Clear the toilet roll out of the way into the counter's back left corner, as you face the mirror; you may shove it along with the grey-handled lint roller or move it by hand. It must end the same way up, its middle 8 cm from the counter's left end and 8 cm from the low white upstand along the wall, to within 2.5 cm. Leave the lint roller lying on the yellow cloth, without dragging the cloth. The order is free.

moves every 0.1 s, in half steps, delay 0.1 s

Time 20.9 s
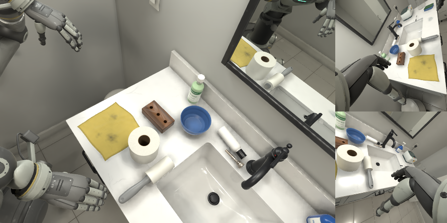C559 R464627272500600500599500489081t513490603i518589604m503590605r489590602l476588586e429593196 L434604367500600500401500511080t513510603i518411604m503410605r489410602l476412586e378624402

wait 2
Li501500500r500509501l500502501
Lm501500500r500536496l502520506
R500500500 Li502500500m502500500r502553473l505545497
Lr502543457l506551473
L500500500r502519463l503531461
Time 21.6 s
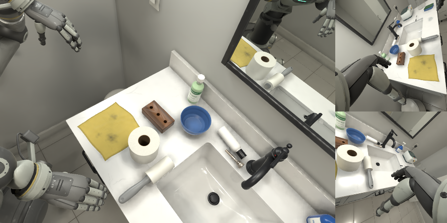C559 R464627272500600500599500489081t513490603i518589604m503590605r489590602l476588586e429593196 L434604367500600500401500511080t513510603i520411604m505411605r491464577l481458582e378624402

Ll501509472
Ll500500487
Li500501501r500499496l501500495
L508506493t500497501i500506501m500504500
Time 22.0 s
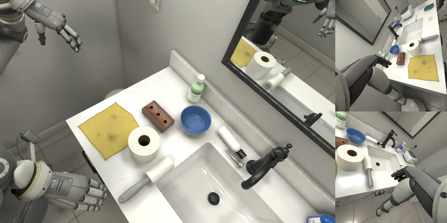C559 R464627272500600500599500489081t513490603i518589604m503590605r489590602l476588586e429593196 L434604367500600500401500511080t513511603i520411604m505411605r491467559l482468552e378624402

L519516483t500493501i500510501m500507500
L535532469499500497500t500490501i500510500m500510500
L551544457500500496500t500489500i500507499m500510500
L559552450500500496500t500498500i500496499m500501500
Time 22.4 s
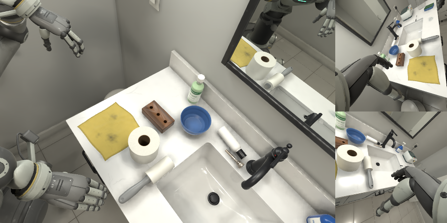C559 R464627272500600500599500489081t513490603i518589604m503590605r489590602l476588586e429593196 L440609362501600500401501511068t513502605i520423606m505419605r491466556l482468550e379624402

L564556446498500495500t500485500i500504500m500508499r500500498l500499499
L565558444498500495500t500497500i500502500m500502500r500500499
L564558441498500495500t500498500i500504500m500504500
L564556441498500495500t500489499i500506500m500507500
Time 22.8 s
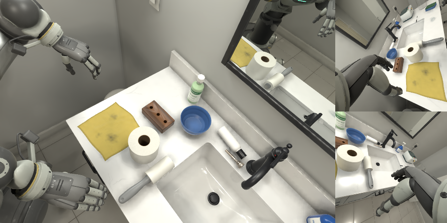C559 R464627272500600500599500489081t513490603i518589604m503590605r489590602l476588586e429593196 L454621350504600500401504511055t513493605i520425606m505425605r491466555l482467549e385624401

L565556444498500495500t500501500i500501500m500501500r500500501l500501501
L565558444498500495500
L565558444501500494500
L565556444501500494500
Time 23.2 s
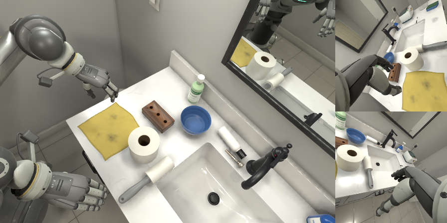C559 R464627272500600500599500489081t513490603i518589604m503590605r489590602l476588586e429593196 L469635336509600499401509511054t513494605i520427606m505427605r492466556l482468550e397623397

L565556444498500495500e559496475
L565556444498500495500e555488475
L561552447498500495500e557494470
L550544454500500496500e548494474
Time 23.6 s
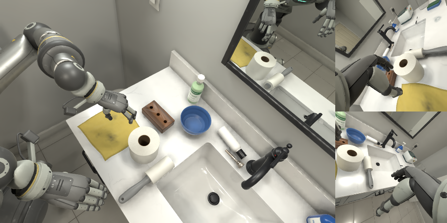C559 R464627272500600500599500489081t513490603i518589604m503590605r489590602l476588586e429593196 L483646324512599498401512511055t513494605i520427606m505426605r492466556l482468550e409622392

L539538466499500497500e538498477
L524520481499500497500e521498486
L508506493
hold
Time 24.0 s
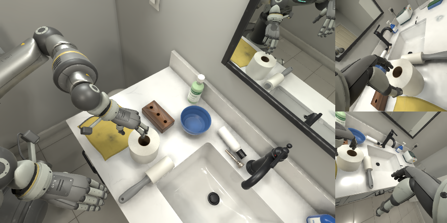C559 R464627272500600500599500489081t513490603i518589604m503590605r489590602l476588586e429593196 L489652320513599498402514511055t513494605i520427606m505426605r492466556l482468550e415621388

L500500500
hold
L499512502
L499528502
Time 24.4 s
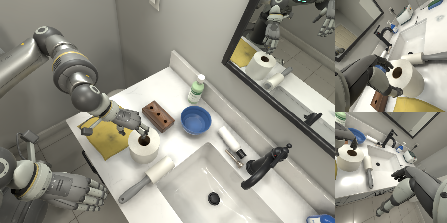C559 R464627272500600500599500489081t513490603i518589604m503590605r489590602l476588586e429593196 L489653320514599498402514511055t513494605i520427606m505426605r492466556l482468550e415622388

L500544500
L500552500t500501500i500499500e496506503
L500552500t500497500i500503500m500504500e496502503
L500546500t500498500i500501500m500501500e499504502
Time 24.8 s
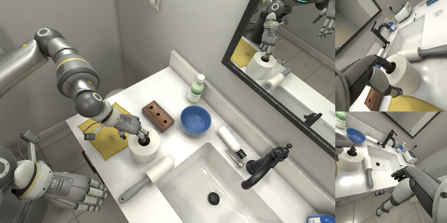C559 R464627272500600500599500489081t513490603i518589604m503590605r489590602l476588586e429593196 L489664320514599498402514511053t513493605i520428606m505428605r492466556l482468550e414623389

L500532500t500491500i500504500m500504500r500500498l500499499e499504502
L502514501t500499500i500501500m500502500r500500499l500499500
Lt500497500i500502500m500503500
L500502500t500501500i500499500m500501500r500500501
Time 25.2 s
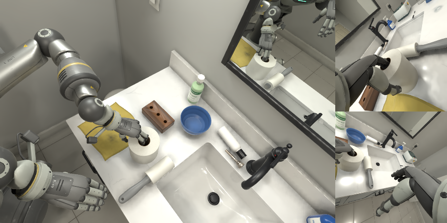C559 R464627272500600500599500489081t513490603i518589604m503590605r489590602l476588586e429593196 L489667320514599498402514511046t513490605i520430606m505431605r492466555l482467550e414624389

Lt500497500i500503500m500503500
Lt500494500i500507500m500506500
Lt500491500i500510500m500509500
Lt500489500i500511500m500511500
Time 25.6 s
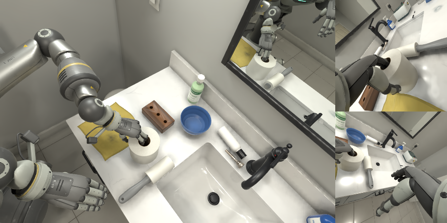C559 R464627272500600500599500489081t513490603i518589604m503590605r489590602l476588586e429593196 L489667320514599498402514511036t513484605i520436606m505436605r492466556l482467550e414624389

Li500511500m500499500
Lt500498499i500502499m500502499
Lt501490497i500504498m500506498r500500499l501500499
Lt502482495i499508497m500511497r500500497l501500498
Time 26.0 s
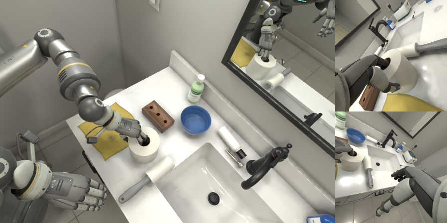C559 R464627272500600500599500489081t513490603i518589604m503590605r489590602l476588586e429593196 L489667320514599498402514511032t513483605i520440605m506437605r492466555l482467550e414624389

Lt502477493i499511497m499512496
Lt502478494l500500498
L498492499r500500498l500500498
L498476499r500500498
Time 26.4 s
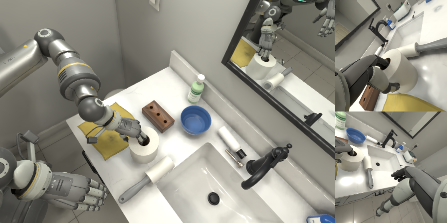C559 R464627272500600500599500489081t513490603i518589604m503590605r489590602l476588586e429593196 L489666320513599499402513512028t513481604i520441605m505439605r492466553l482467547e414623389

L500452500m500510497r500500498l501500498
L500432500
L500432500r500500498l500500498
L500444500
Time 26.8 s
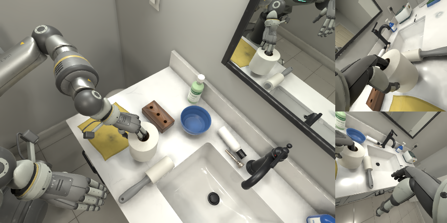C559 R464627272500600500599500489081t513490603i518589604m503590605r489590602l476588586e429593196 L489653320513599498402514511027t513481604i520442605m506439605r492466551l482466545e414619389

L500466500
L500486500t501480494r500500498l500499498
hold
hold
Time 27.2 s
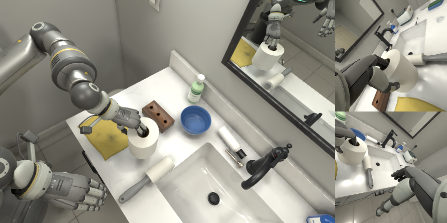C559 R464627272500600500599500489081t513490603i518589604m503590605r489590602l476588586e429593196 L489650320513599498402513511027t513480604i520442605m506440605r492466549l482466543e414617388

L506500522501498498500r500499499l500499499
L512498545501496498500
L520498572498494499500
L525500591500492500500e465520522
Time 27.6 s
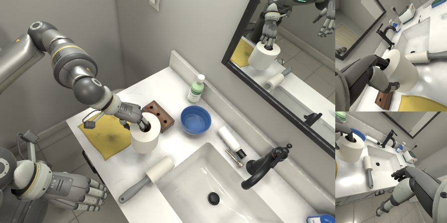C559 R464627272500600500599500489081t513490603i518589604m503590605r489590602l476588586e429593196 L491650328514599499401514509026t513480604i520442605m506440605r492465548l482465543e410619391

L528500604500490500500i499510498r500499499
L530502608500490500500
L530498608500490500500
L527498608500490500500
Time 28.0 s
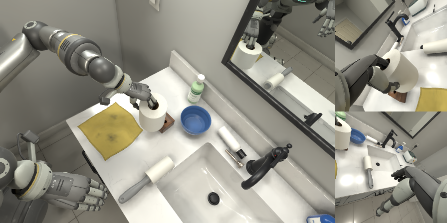C559 R464627272500600500599500489081t513490603i518589604m503590605r489590602l476588586e429593196 L498650351514599500401514502026t513480604i520442605m506440605r492464547l482465543e403622395

L528500607501490498500
L530500608501490498500
L530498608500490500500
L530498608500490500500
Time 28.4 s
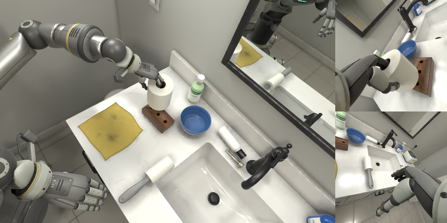C559 R464627272500600500599500489081t513490603i518589604m503590605r489590602l476588586e429593196 L504650374514599500401514494026t513480604i520442605m506440605r492464547l482465543e400622396

L530500608501490498500e509506496
L528504607501490498500
L524526598500490500500
L524544581500492500500
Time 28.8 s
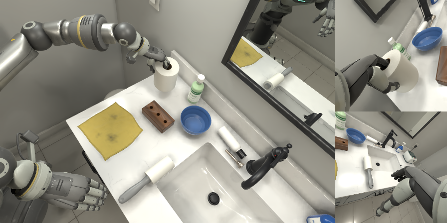C559 R464627272500600500599500489081t513490603i518589604m503590605r489590602l476588586e429593196 L510652397514599501402514487026t513480604i520442605m506440605r492464547l482465543e403623395

L515564552
L506568522
L500554504
L498534499
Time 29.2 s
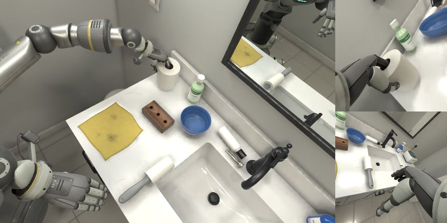C559 R464627272500600500599500489081t513490603i518589604m503590605r489590602l476588586e429593196 L512665404513599502402514486026t513480604i520442605m506440605r492464547l482465543e405625394

L499516497
hold
hold
Lt501485496i499507498m499507498
